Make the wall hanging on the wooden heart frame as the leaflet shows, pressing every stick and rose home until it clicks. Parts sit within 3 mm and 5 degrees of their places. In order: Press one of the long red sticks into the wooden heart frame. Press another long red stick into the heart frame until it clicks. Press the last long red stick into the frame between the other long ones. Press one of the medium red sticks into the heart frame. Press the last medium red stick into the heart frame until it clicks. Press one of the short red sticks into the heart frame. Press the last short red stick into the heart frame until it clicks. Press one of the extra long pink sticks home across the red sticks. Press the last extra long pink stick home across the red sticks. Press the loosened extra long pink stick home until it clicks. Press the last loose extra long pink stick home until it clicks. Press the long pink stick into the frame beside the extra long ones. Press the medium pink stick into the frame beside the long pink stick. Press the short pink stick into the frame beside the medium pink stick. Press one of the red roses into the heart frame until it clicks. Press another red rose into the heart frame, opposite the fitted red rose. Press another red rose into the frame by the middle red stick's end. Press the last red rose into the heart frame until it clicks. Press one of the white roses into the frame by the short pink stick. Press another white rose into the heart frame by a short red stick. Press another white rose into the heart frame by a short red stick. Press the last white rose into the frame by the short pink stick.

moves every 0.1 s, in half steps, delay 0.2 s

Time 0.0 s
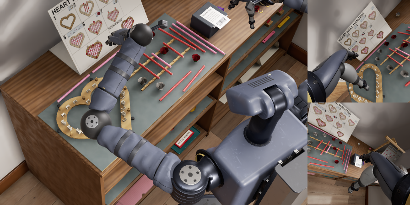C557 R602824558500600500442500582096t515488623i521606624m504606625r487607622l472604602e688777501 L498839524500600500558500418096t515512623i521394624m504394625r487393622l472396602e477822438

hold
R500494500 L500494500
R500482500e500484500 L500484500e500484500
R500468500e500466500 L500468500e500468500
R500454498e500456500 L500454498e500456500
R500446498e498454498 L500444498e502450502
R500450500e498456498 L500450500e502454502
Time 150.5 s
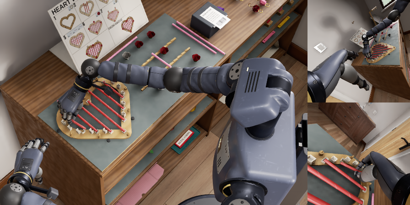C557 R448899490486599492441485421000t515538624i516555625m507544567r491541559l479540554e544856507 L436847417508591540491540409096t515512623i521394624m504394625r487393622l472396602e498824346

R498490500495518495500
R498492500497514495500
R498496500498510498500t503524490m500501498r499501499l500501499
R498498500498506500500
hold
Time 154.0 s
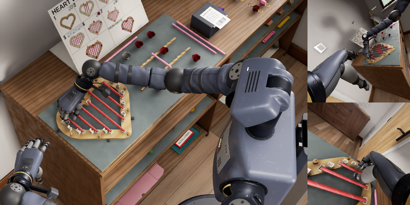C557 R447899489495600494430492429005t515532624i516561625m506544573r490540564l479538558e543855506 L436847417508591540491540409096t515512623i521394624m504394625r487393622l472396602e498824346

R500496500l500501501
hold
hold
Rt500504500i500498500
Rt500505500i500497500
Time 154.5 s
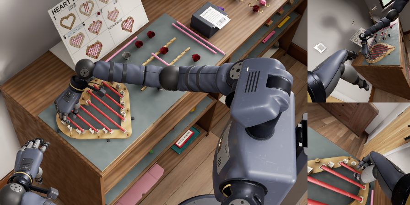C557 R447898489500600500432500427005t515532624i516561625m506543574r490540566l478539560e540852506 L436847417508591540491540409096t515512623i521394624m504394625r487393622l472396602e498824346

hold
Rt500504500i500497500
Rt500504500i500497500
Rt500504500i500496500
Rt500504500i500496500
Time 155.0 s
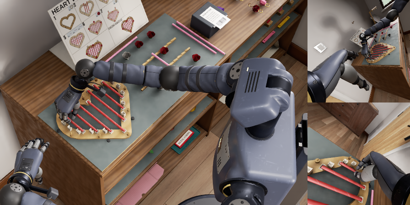C557 R447898489500600500432500427000t515538624i516557625m506544574r490540566l478539560e540852506 L436847417508591540491540409096t515512623i521394624m504394625r487393622l472396602e498824346

Rt500504500i500496500
Ri501496500
R500506500t501505498i501495498
R500514500t502519492i503482492m500500498r500500498l501500498
R500516500t501513496i502489496m500500497r500500497
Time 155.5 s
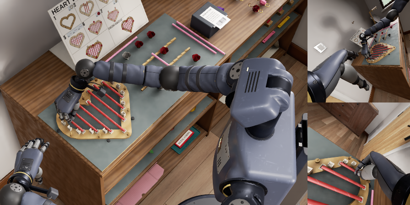C557 R447898489500600500432500427000t515541625i516554626m506544574r490540566l478539560e540852506 L436847417508591540491540409096t515512623i521394624m504394625r487393622l472396602e498824346

R502516498t500507498i500494498m500500497l501500497
R502518498m500500497r500500497
R500520500m500500497r500501498l500501498
R500522500m500500499
R500524500r500501500
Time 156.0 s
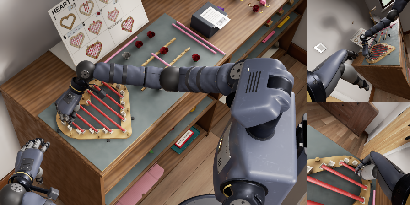C557 R447900489499600499432499427000t514543624i517553625m506544570r490540562l479539556e540853505 L436846417508591540491540409096t515512623i521394624m504394625r487393622l472396602e498824346

Rm500500501r500500501l500500501
Rm500500501
hold
Rm500500501
R502522502
R502510502t501503499i500498499m500500501r500500501l500499501
R500496502t501495500i499505500m500500503r500500502l500500502
R500484500t501489500i499509500m500500503l500499503
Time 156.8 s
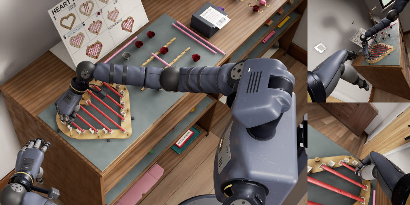C557 R447900489499600499432499427000t514542624i517553625m506544571r490541563l479540557e540853505 L437846417508591540491540409096t515512623i521394624m504394625r487393622l472396602e498824346

R500472500t501489500i499509500r500500502l500500502
R502460500m500500501r500500502
R500456500
R500464500
R500476500
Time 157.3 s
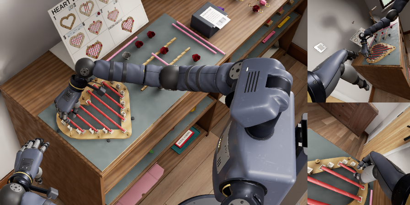C557 R447893489500600500432500427006t515531624i516562625m506544574r490541566l478539560e539851507 L436846417508591540491540409096t515512623i521394624m504394625r487393622l472396602e498824346

R500488500
hold
hold
hold
Rt500499501i500502501
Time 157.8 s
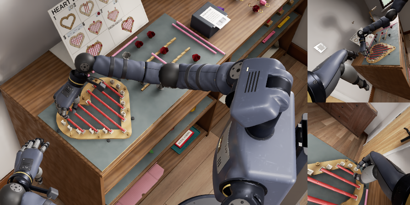C557 R447889489500600500432500427007t515531624i516563625m506544574r490541566l478539560e539851508 L436847417508591540491540409096t515512623i521394624m504394625r487393622l472396602e498824346

Rt500490502i499513502
Rt499475502i498528502
Rt500464499i500536498
Rt500467497i501530496
hold
hold
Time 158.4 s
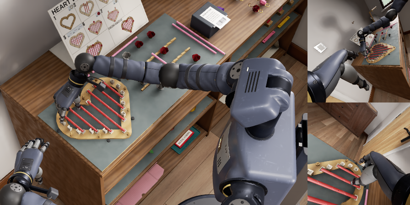C557 R447889489500600500432500427059t515497625i515599626m506544574r490541566l478539560e539851508 L436847417508591540491540409096t515512623i521394624m504394625r487393622l472396602e498824346

Rt500497499
hold
R503500507502502500500t500512501i500492502
R506500515502510502500t500516501i499488502
R511502530500520502500t500515498i500489501
R517506545500528500500t500510493i500488495
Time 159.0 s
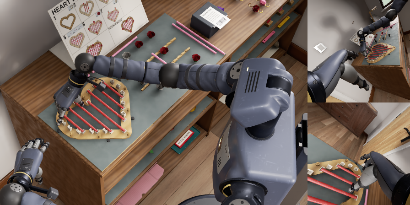C557 R447889489500600500432500427068t515490624i516604624m506544574r490541566l478539560e540851508 L436847417508591540491540409096t515512623i521394624m504394625r487393622l472396602e498824346

R521506556500534500500t501511485i500489490
R523506558500536502500t501510485i501487483
R523506558500536502500t501511489i501490487
R523508558500536502500t501512495i501490492
R523508560500538502500t501510498i501490498
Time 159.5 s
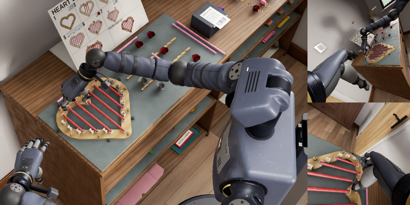C557 R453890503498600500413499450032t516515610i516579612m506544574r490541566l478539560e552856515 L436847417508591540491540409096t515512623i521394624m504394625r487393622l472396602e498824346

R523508558500538502500t501510499i501488499
R523506558500536500500i501495500
R523506560500536500500i500495500
R523506560502538502500t500500501i500499500
R523508558502538502500t499498499i501493498m500500499r500500499l501500499
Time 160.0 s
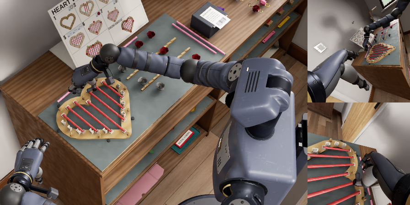C557 R459892519497600500402497482010t517529606i517566608m506544574r490541566l478539560e562858520 L436847417508591540491540409096t515512623i521394624m504394625r487393622l472396602e498824346

R523506558500538502500t500498500i500498500m500500501r500499500l501500500
R523506558500536500500t501504498i501495498m500500499r500500499
R521506558500536500500t502513495i502490495m500500498r500500497l500500498
R521508558502538500500t500501500i500499500m500500501r499500500l500499500
R523508558502538502500t499498502i499504502r500500501l500500501
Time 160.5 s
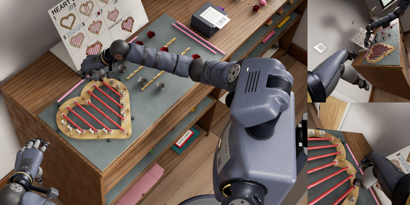C557 R465894535496600501402496517007t518530605i518561607m506543573r490540565l479539559e569860521 L436847417508591540491540409096t515512623i521394624m504394625r487393622l472396602e498824346

R523506558500536502500m500500502
R523506558500536500500
R523508558502538500500t500499500
R527506561502536500500
R532506564500532502500
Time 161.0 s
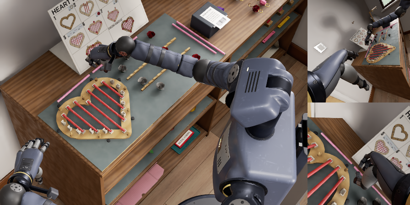C557 R471896551496600503413495550007t517531607i518562607m506543575r490540566l479539560e572862521 L436847417508591540491540409096t515512623i521394624m504394625r487393622l472396602e498824346

R528510555500524502500
R511518532
R496518512
hold
R498502500
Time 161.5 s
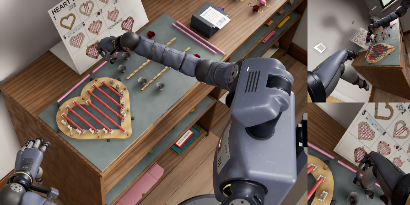C557 R476899563495600503426494567007t517531606i518562607m506543575r490540566l479539560e573862521 L436847417508591540491540409096t515512623i521394624m504394625r487393622l472396602e498824346

hold
hold
R509504509
R517508521
R522510526
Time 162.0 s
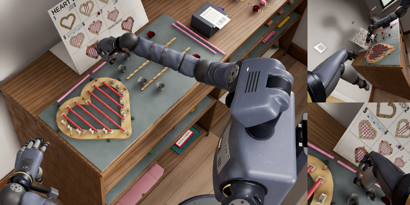C557 R476900564495600504425494566007t517531606i518562607m506543575r490540566l479539560e573862521 L436847417508591540491540409096t515512623i521394624m504394625r487393622l472396602e498824346

R522508526
R519516521
R514522516
R507526509
R504524503
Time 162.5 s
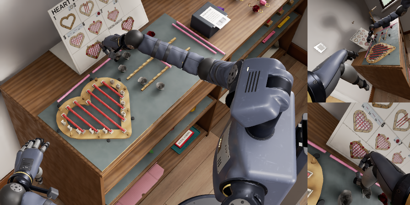C557 R481904570495600504425494566007t517531606i518562607m506543575r490540566l479539560e577861523 L436847417508591540491540409096t515512623i521394624m504394625r487393622l472396602e498824346

hold
R500506500
hold
R500502500
Rt500504501i500496501
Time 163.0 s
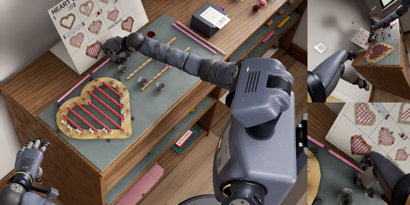C557 R482907571495600504425494566007t517531606i518562607m506543575r490540566l479539560e577862522 L436847417508591540491540409096t515512623i521394624m504394625r487393622l472396602e498824346

hold
Rt500504500i500495500
Rt500503500i501494500
Ri501494500
Rt500500501i500497500
Rt501506496i501493495m500500498r500500499l500500499
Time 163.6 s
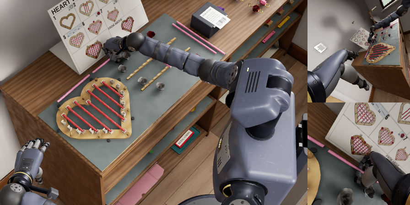C557 R482907571495600504425494566000t517535606i519557608m506543574r490540566l479539560e577862522 L436847417508591540491540409096t515512623i521394624m504394625r487393622l472396602e498824346

Rt502515490i503486489m500500497r500500497l500500497
R500500500t503521485i505481484m500500497l501500497
R500486500t503519487i505482486m500500497r500500497
R498470498t503520487i505479485m500500497r500500497l501501498
R494454485t503520488m500500497l500500498e500490512
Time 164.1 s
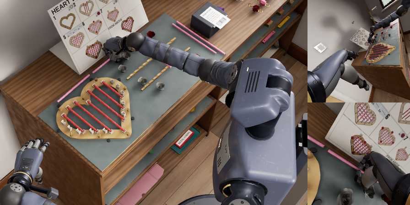C557 R482907571495600504425494566000t518537604i519555607m506543571r490540563l479539557e577862523 L436847417508591540491540409096t515512623i521394624m504394625r487393622l472396602e498824346

R489446470500502498500m500500497r500500497l500500498
R479458444t503520487m500500497r500500497l500500498
R470476418498500498500
R464490405496500497500m500500497r500501497l500501498
R463496403
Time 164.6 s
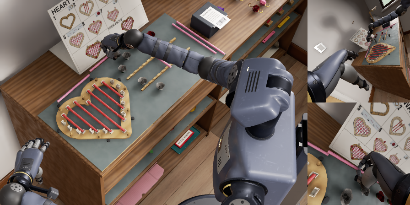C557 R478897562496600504426495567000t518537605i519555608m507543567r490540559l479540554e575862522 L436847417508591540491540409096t515512623i521394624m504394625r487393622l472396602e498824346

R465500403498500498500
R465500403498500498500m500501498r499501499l500501498
R465500403496500497500
R465498403
R464500405498500498500m500501500r500502499
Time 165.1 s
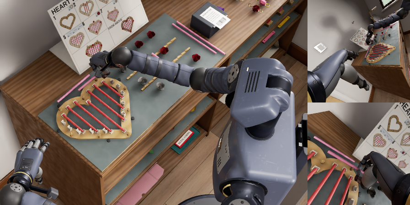C557 R469896536498600502426497567000t518537605i519555608m507544563r490541557l478541552e566867511 L436847417508591540491540409096t515512623i521394624m504394625r487393622l472396602e498824346

R466500408498500498500
R469498416498500498500
R475498429
R485504457
R494512485
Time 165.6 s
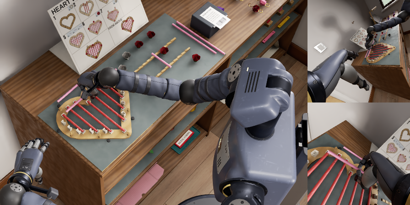C557 R460895512500600500426500567000t518537605i519555608m507545563r490543556l478542551e556868499 L436847417508591540491540409096t515512623i521394624m504394625r487393622l472396602e498824346

R500512500
hold
hold
R500500500
hold
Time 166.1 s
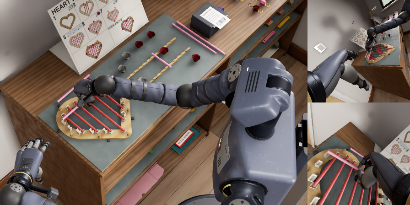C557 R459897508500600500426500567000t518537605i519555608m507545563r490543556l478542551e555869498 L436847417508591540491540409096t515512623i521394624m504394625r487393622l472396602e498824346

hold
R500508498495500503500
R500516498493498507500e513504506
R500518498e511504506
R500514500
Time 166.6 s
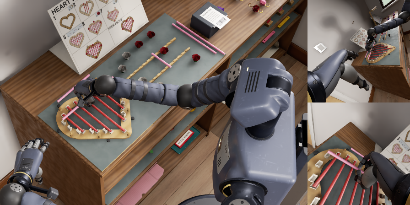C557 R458899508498600497426500567000t518537605i519555608m507545563r490543556l478542551e557869498 L436847417508591540491540409096t515512623i521394624m504394625r487393622l472396602e498824346

R500514498
R500514500
R500514500
R500514500
R500514498
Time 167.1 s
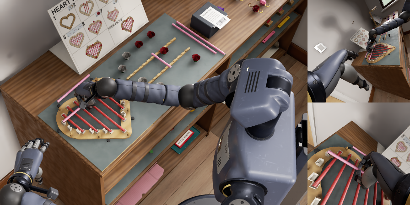C557 R458903508497600497425500567000t518537605i519555608m507545563r490543556l478542551e558870498 L436847417508591540491540409096t515512623i521394624m504394625r487393622l472396602e498824346

R500516498
R500520500
R502524500t503519489i505479484
R502522500498500498500
hold
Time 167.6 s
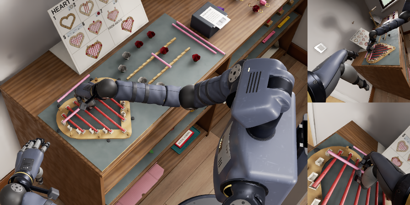C557 R458904508496600497425499567000t518537604i519554607m507545563r490543556l478542551e558870498 L437846417508591540491540409096t515512623i521394624m504394625r487393622l472396602e498824346

hold
R502514500t501510496i502489494
R502508500t500500501i500499500
R502504498t500498500i500501500
R500502498t500497501i499502500
R500500498t500496501i499503500
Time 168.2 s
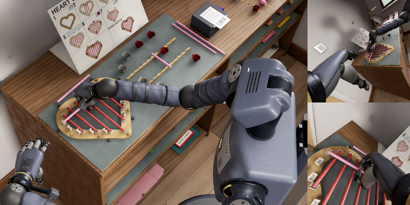C557 R458904508496600496425500567000t518536604i519555607m507545563r490543556l478542551e558870498 L436847417508591540491540409096t515512623i521394624m504394625r487393622l472396602e498824346

R502496500t500495501i499506500m500499503r500499502l500499501
R504480503t500496501i499507500m500499506r500496504l501498505
R511464510t500499501m500498507r500499505l500499504
R534462530502500498500i500502501m500499507r500499503l501498504
R559472550505500495500m500500505r500501504l500499504
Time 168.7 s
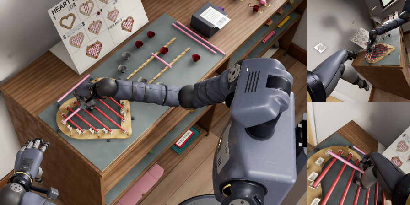C557 R459901508497600496425500567008t518530605i518563607m507544567r490541559l479540553e558870499 L436847417508591540491540409096t515512623i521394624m504394625r487393622l472396602e498824346

R573486564507500493500l501499504
R578494569507500493500m500500502r500501503l500501503
R580500569505500495500r500500502l500500502
R580500569507500495500l500500501e573490548
R580500569507500493500r500499501
